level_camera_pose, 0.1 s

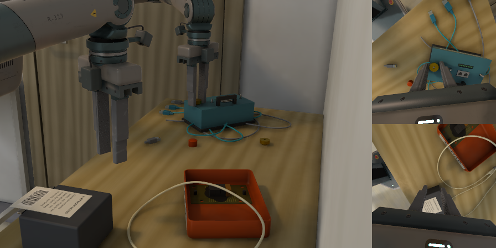R -129 324 749, -1 100 0, 67 1 -74, 42. L 39 384 1274, 0 100 0, 67 0 74, 35. Base. Camera 466, 1 34 94, 100 -2 0
R468581437499600500567501426042 L510596568500600500567500574035 B500500500

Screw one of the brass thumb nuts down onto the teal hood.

hold
